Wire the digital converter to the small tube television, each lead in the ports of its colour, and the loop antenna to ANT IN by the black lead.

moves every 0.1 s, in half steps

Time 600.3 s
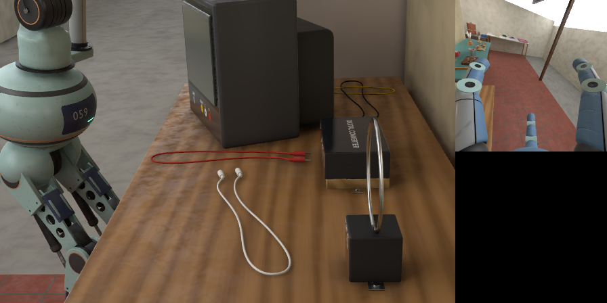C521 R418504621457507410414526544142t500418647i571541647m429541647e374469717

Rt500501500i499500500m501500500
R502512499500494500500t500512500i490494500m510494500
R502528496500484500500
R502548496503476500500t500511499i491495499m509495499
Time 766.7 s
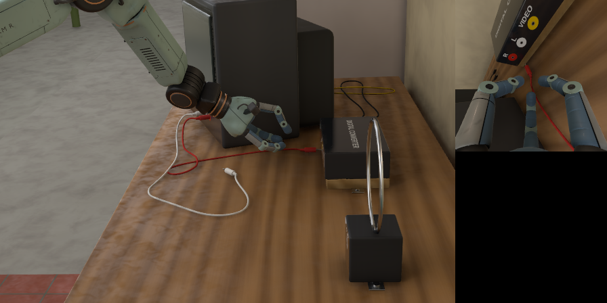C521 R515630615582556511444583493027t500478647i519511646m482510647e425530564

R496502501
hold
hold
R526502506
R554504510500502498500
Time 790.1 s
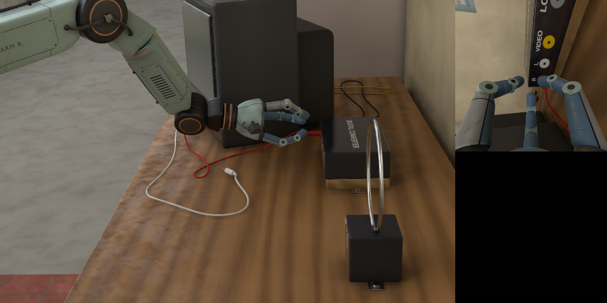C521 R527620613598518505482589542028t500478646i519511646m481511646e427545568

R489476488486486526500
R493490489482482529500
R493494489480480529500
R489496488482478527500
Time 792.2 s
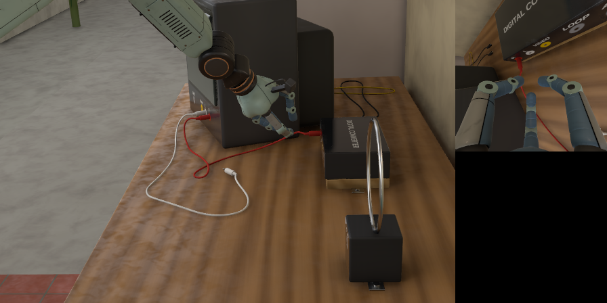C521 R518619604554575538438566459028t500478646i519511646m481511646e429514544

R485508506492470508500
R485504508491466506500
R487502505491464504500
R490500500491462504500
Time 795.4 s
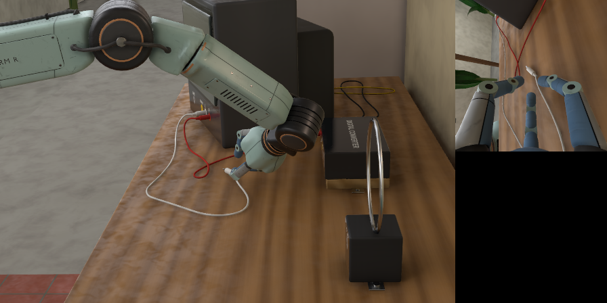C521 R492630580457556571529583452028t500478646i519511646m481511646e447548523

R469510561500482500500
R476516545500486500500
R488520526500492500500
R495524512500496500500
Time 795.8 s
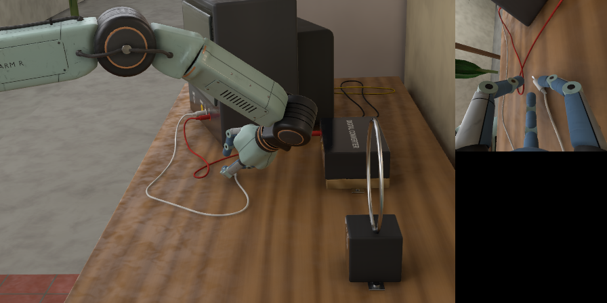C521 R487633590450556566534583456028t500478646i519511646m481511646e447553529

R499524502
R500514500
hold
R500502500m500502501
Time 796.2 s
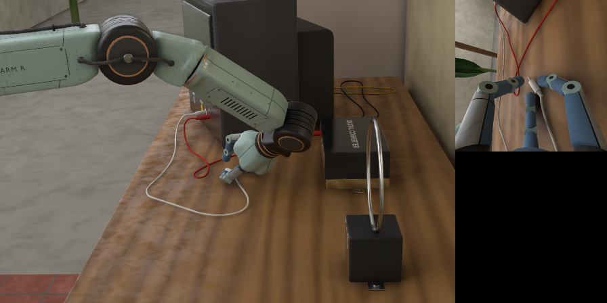C521 R487636590449556566534583456027t500478646i519510646m481510646e447556530

Ri500502501
Rm499502501
R500504500i500503501
R500506500t500506500i495499501m505499501
R500506500t500512500i490496500m510496500
Rt500503500i498501500m502501500
Rt500505498i493498497m507498497
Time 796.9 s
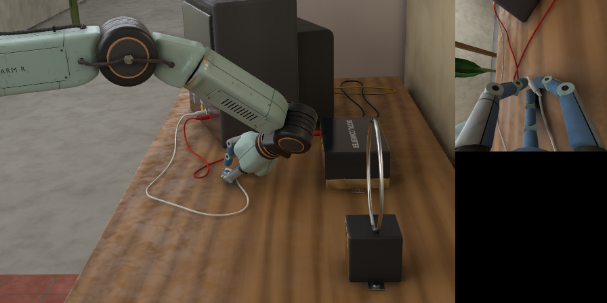C521 R487637590449556566534583456012t500486647i513506647m487506646e447557530

Rt500507497i489496495m510496495
Rt500509497i488495495m512495495
Rt500506497
hold
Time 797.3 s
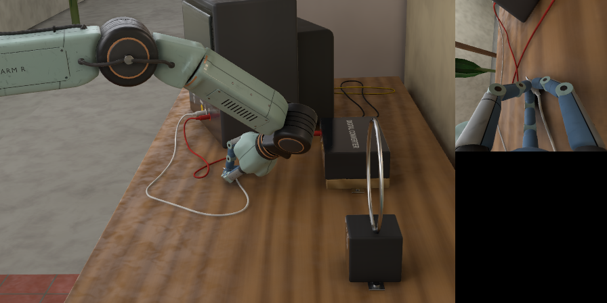C521 R487637590449556566534583456004t500493643i511503645m489503645e447557530

Rt500501499i490497495
R500496500
R500490500
R500482500
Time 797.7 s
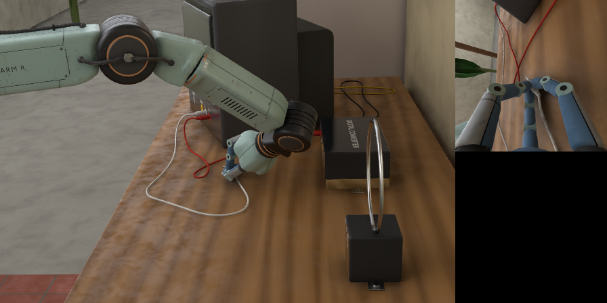C521 R487636590449556566534583456004t500493643i511503645m489503645e447556530

R500476500
R500472500
R500470500
R500470500
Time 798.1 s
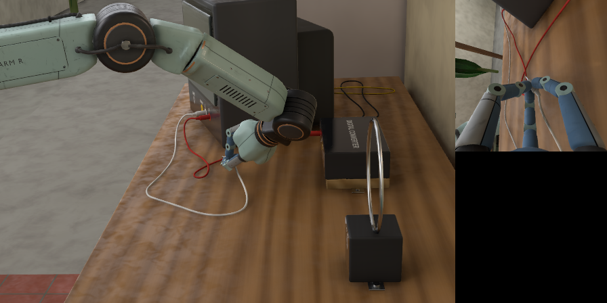C521 R487630590449556566534583456004t500493643i511503645m489503645e447551530

R500472500
R500482500
hold
Ri490498495
hold
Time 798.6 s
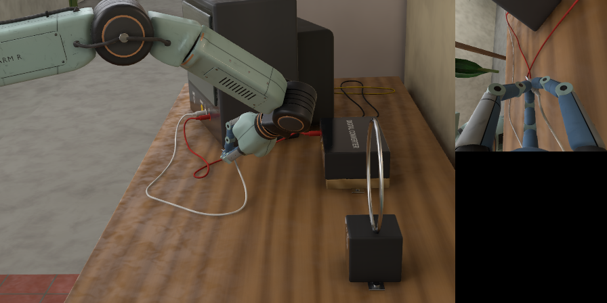C521 R487627590449556566534583456004t500493643i511503645m489503645e446548530

R502496500
R508482498495508497500
R514466497492516494500
R519466493490526492500
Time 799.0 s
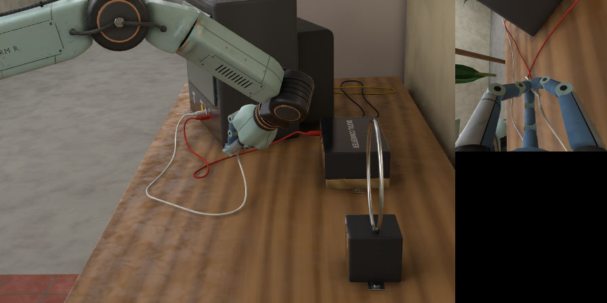C521 R489622590456560567533580450004t500493643i511503645m489503645e445541529

R524478490488532491500
R527486485487536489500
R527488483489536490500
R524490482493536489500
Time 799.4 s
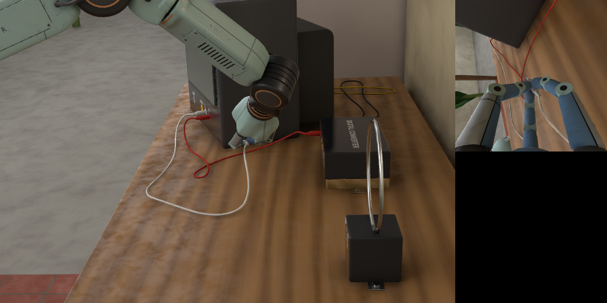C521 R496619587480567571523574436004t500493643i511503645m489503645e441527526

R526490481495538489500
R528492479498538490500
R529492477498538492500
R531492474501538494500
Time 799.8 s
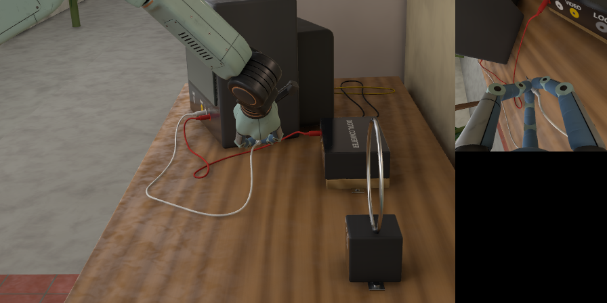C521 R503617582505569572508572431004t500493643i511503645m489503645e437517523

R528492473501538496500
R530494472503540497500
R534492471505540497500
R534492471506538499500
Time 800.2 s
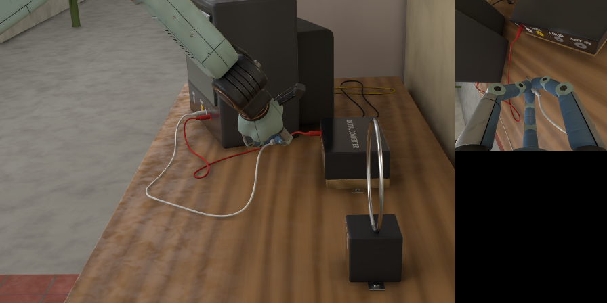C521 R510616576527566570490574433004t500493643i511503645m489503645e434512520

R536490471508538498500
R538490470510538500500
R541490472510538500500
R544492469510538500500
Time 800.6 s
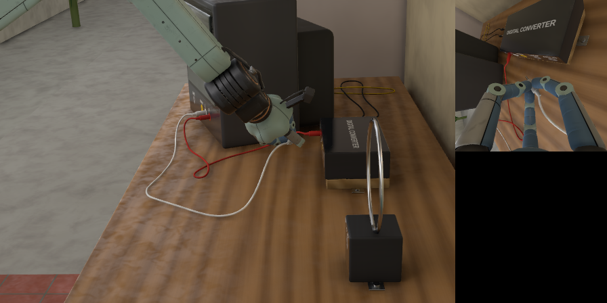C521 R519614570546562564472578444004t500493643i511503645m489503645e433510519

R544494469513536501500
R548498470513536501500
R552502475513536501500i490499496
R547512491508526500500
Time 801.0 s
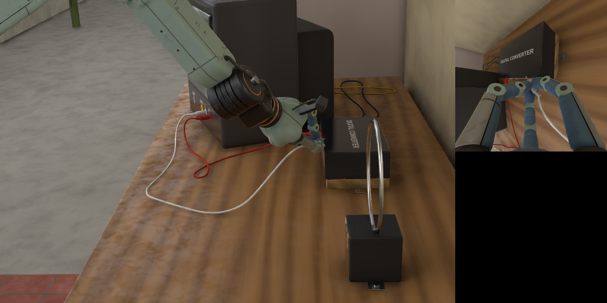C521 R530613564560557556459582461004t500493643i511503645m489503645e435512518

R540520505506516501500
R525516509502508500500
Ri490498495
hold
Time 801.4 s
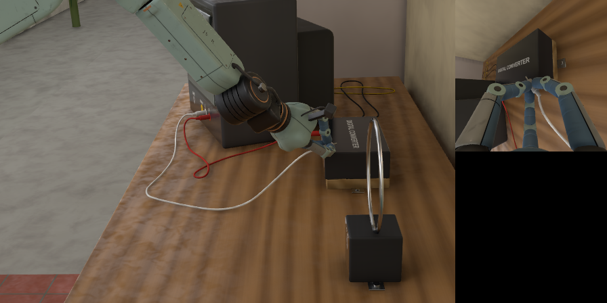C521 R535616565563556553457583464004t500493643i511503645m489503645e437517520

hold
R500500500
hold
R500502500
R500506500
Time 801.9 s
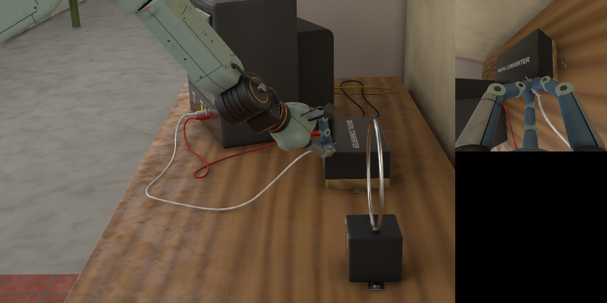C521 R535616565563556553457583464004t500493643i511503645m489503645e437517520

R502510500502500500500
R502510500505500497500
R498510500508500492500
R496510499511500487500
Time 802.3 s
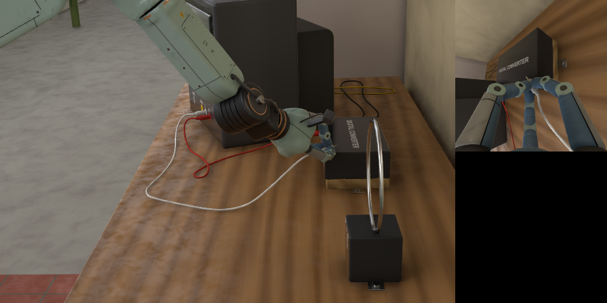C521 R535618565565551556461586468004t500492643i511502645m489503645e438519520

R497510497514500482500t500502499i490499496m509498496
R497512497516498480500i489500496
R498514499514498482500i490501496
R498514499515500484500m509500496
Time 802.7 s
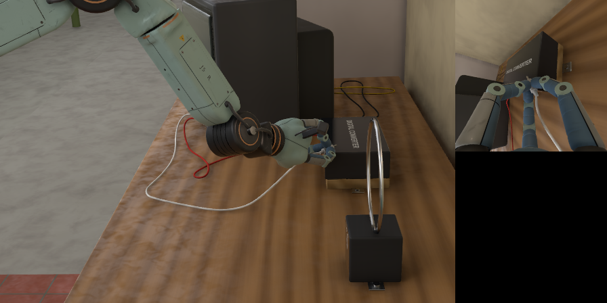C521 R535619565571535561474594477005t500491644i511501645m489501645e441524518

R498514499511500487500t500502499i495501498m505501498
R498514499508500492500t500501500i500501500m500501500
R498514500505500495500t500499500i502502500m498502500
R498512500t500499499m498503500
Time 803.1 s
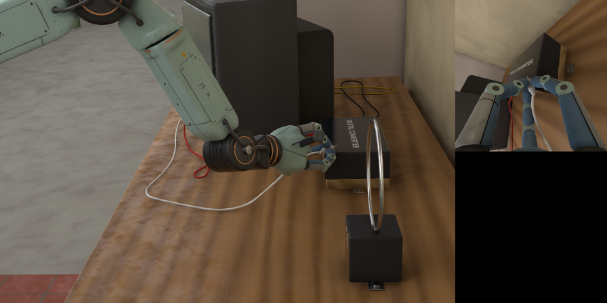C521 R534619564573527563479596483009t500488645i513501645m487500645e443529518

R498512500
R500512500
Rt500504498
Rt500506497
Rt500507497
Rt500508497
Rt500508497
Rt500497501i497503502m503504502
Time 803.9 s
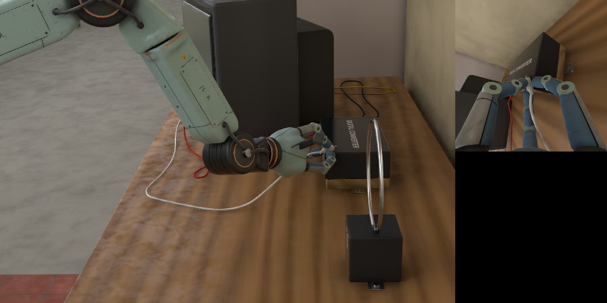C521 R534620564573526563480597483012t500485645i513503645m486503645e443530518

Rt500496502
R500506500i496502501m503502501
Ri495499500m500502500
R500502500t500503499i497499499m503500499
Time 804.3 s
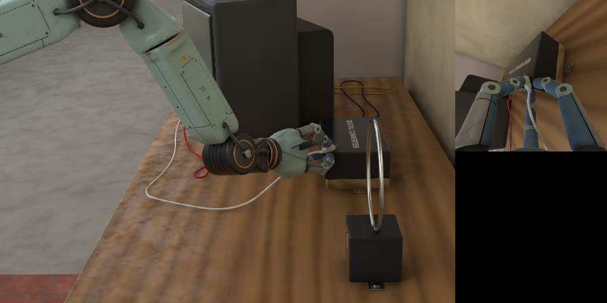C521 R534621564573527563479596483014t500480647i510506647m487506647e443530518

Rt500507497i493496496m508497496
hold
hold
hold
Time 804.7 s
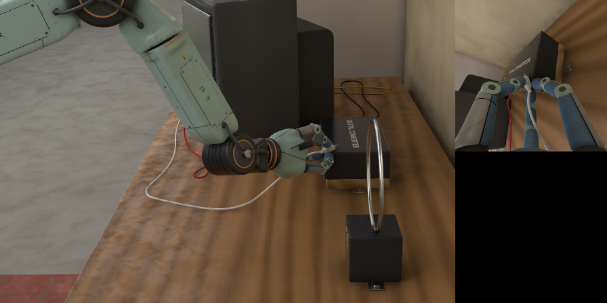C521 R534621564573527563479596483012t500481647i509504646m489506646e443530517

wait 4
R500498502
R500496502
R500496502
R502496501
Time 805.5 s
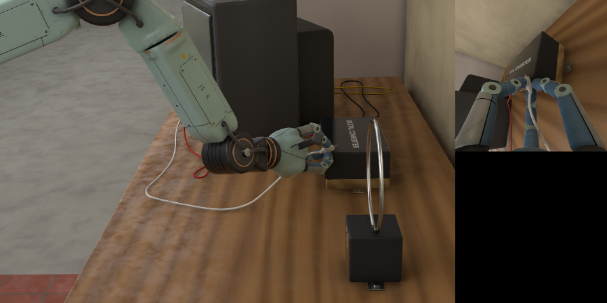C521 R534620564573527563479596483010t500483646i509505646m490506645e443529517

R502494501
R502492500500500500500
Ri494496496
R500494500t500505498i494496496m506496497
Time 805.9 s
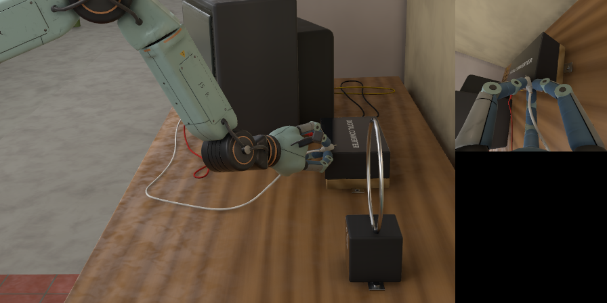C521 R534620564573528563479596482009t500484646i508505646m491506645e443528517

R498492499t500506497i492495495m507495496
R492488494t500507497i492494495m508495496
R487486489t500508497i491494495m509494495
R489486490t500508496i490494494m510494494
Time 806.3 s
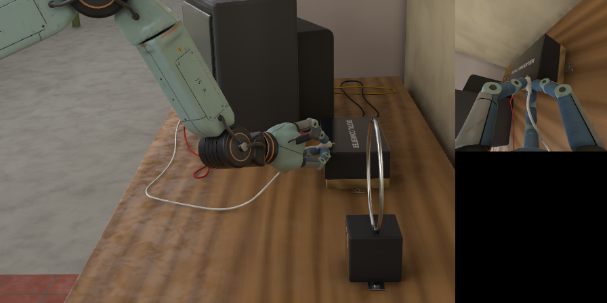C521 R532617563573527563479596482007t500484646i507505645m492505645e442525517

Rt500509496i489493493m510494494
Rt500511495i488492492m511493493
Ri487492492m512492493
R498500500
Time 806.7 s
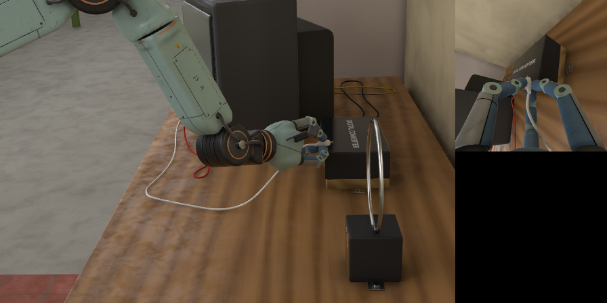C521 R532616562573527563479596482006t500484646i507504645m492505644e441524516

hold
R500500500t500512494i487492491m513493492
R500498498499498502500
R493482496497496507500
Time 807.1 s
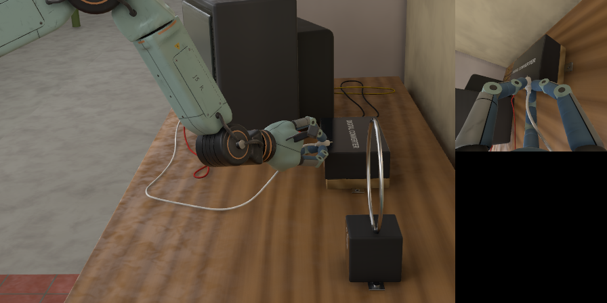C521 R531616562573528563479596482006t500484646i506504645m493505645e441524516

R488468495495494515500
R489472496489492523500
R492482500484490528500
R493488504482488529500
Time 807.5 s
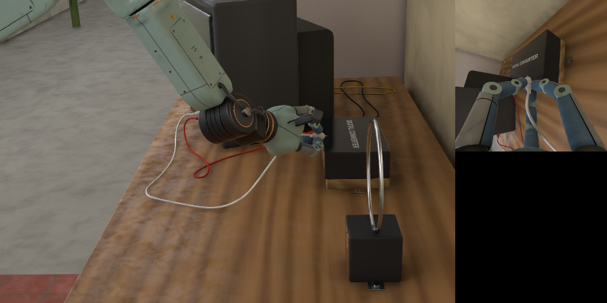C521 R529611562563543564466590474006t500484646i506504645m493505645e436515515

R491490506484488526500
R487494515483492525500
R488500528481498523500
R492506543480508521500
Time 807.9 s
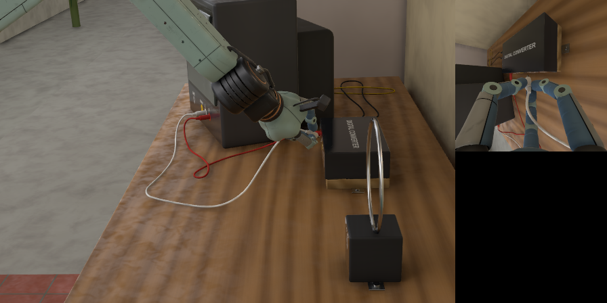C521 R526611565550561561452578461006t500484646i506504645m493505645e434511517

R496510554482518519500
R500508562484526512500
R501508566487532507500
R496508563490536502500
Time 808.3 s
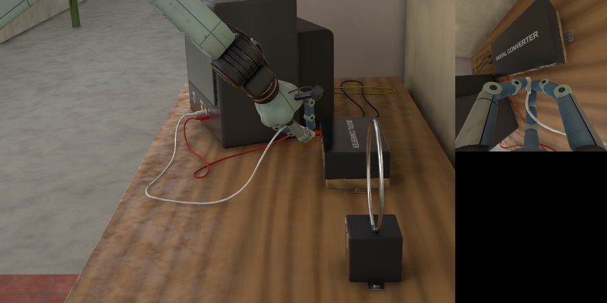C521 R526613577553573544438568462006t500484646i506504645m493505645e431510528

R493508557492536500500
R487506550493536497500
R486506546492536494500
R483508541492536492500
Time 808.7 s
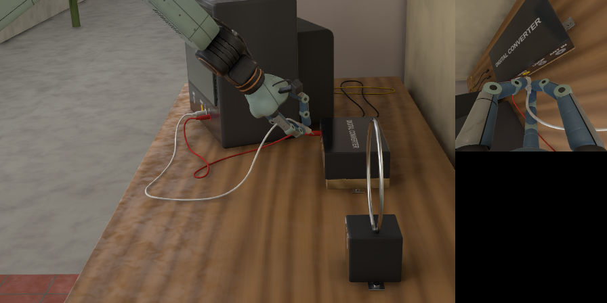C521 R524614587563574524430568476006t500484646i506504645m493505645e428510540

R482510535493534487500
R480510527492532485500
R480512521493532481500
R485510516493528477500
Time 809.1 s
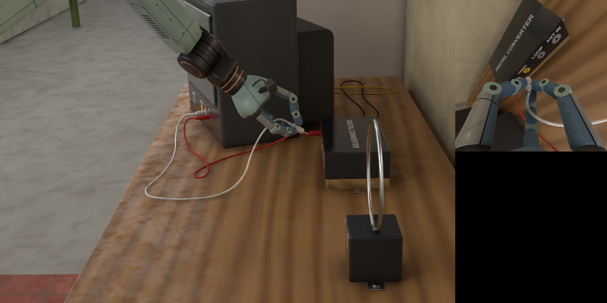C521 R520616593574567503434574489006t500484646i506504645m493505645e425514551

R491512514494524473500
R497514515497518468500
R500516516500512465500
R503516522501504463500
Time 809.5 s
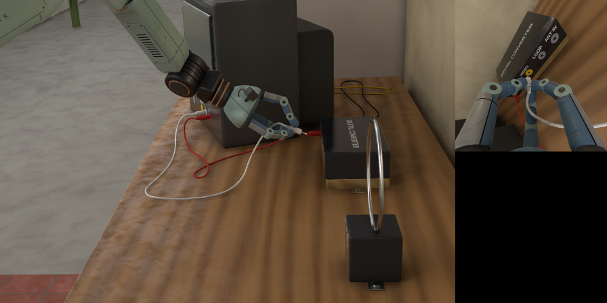C521 R519619596587548491451587496006t500484646i506504645m493505645e425523560

R506520527503500462500
R508528533508494463500
R510536535509492469500
R517540529508492480500
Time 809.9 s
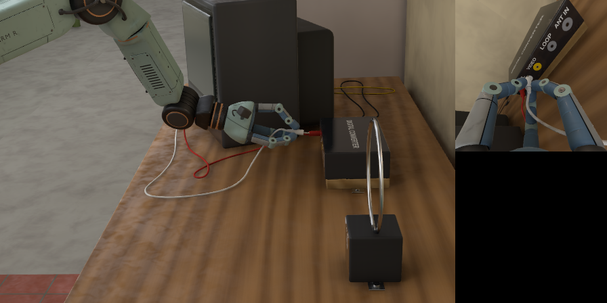C521 R521624603597525495475597500006t500484646i506504645m493505645e427538566

R521536520504494489500
R514522509
hold
hold
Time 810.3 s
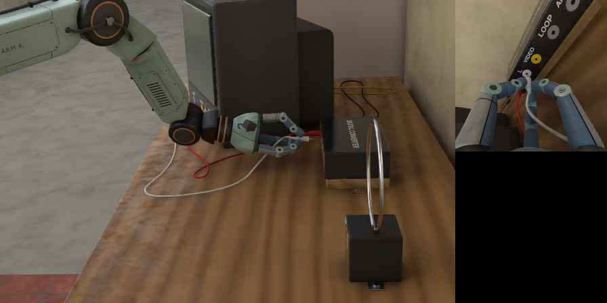C521 R524629606598520498480598501006t500484646i506504645m493505645e428547568

hold
R509500502501500496500
R515502503500498492500
R515504503501498494500
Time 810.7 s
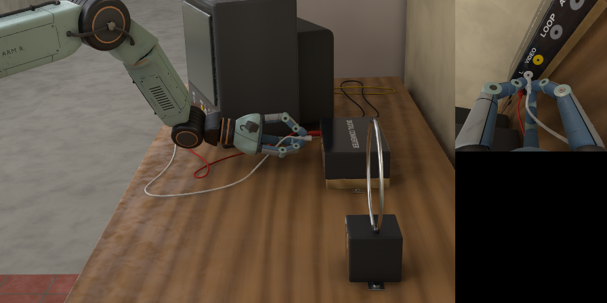C521 R526629606599517498483599501006t500484646i506504645m493505645e428549567

R511504502
R507502503
R507502503
R507500503
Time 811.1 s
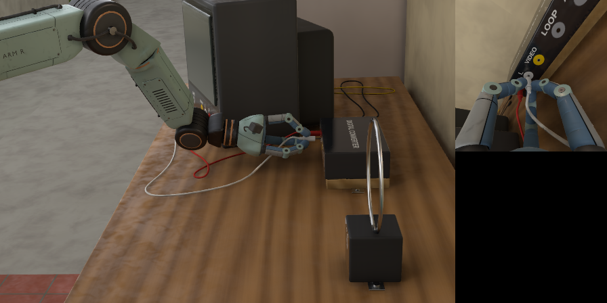C521 R528629607599516499484599501006t500484646i506504645m493505645e429551567

R504500501
R504500499
R504500499
hold
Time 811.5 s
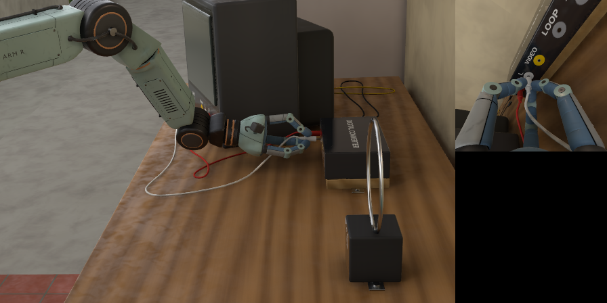C521 R529629607599516499484599501005t500484646i506504644m493505645e429551567

hold
R506500499508500500500t500514493i485490490m515491490
R508502498514500499500t500519489i479487484m520487484
R512502497518500498500t500520489m521487484
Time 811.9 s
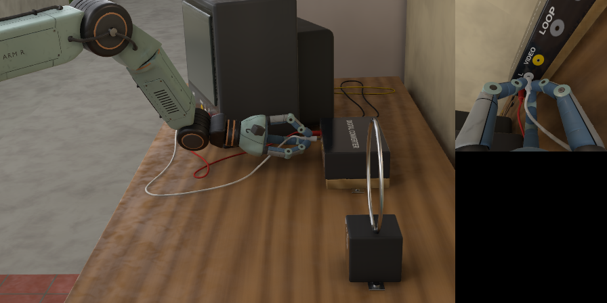C521 R529629607599516500484598508004t500484646i506504644m493504644e429552567

R514502499516500498500
R516502498500500500500
R518502498480500503500
R520500497472502503500
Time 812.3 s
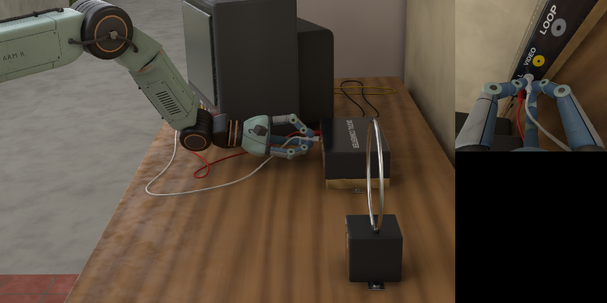C521 R530629607599516499484599503004t500485645i505505644m493505644e430553566

R522500497472502503500
R524500496476500502500
R524500496482500502500i479486483
R523500494
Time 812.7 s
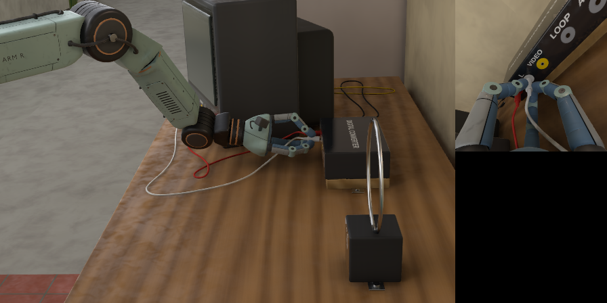C521 R531629607599517496483598488004t500486644i504506644m494507644e429554567

hold
hold
hold
R518500498510500500500
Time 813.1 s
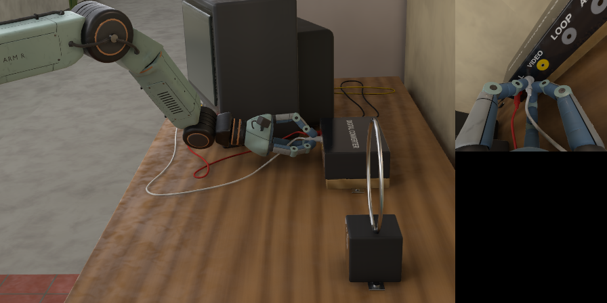C521 R532629606599517496483598488004t500486644i505506644m494507644e430554567

R518500498520500499500
R518500496526500498500
R519500495529502499500
R520500497522502499500
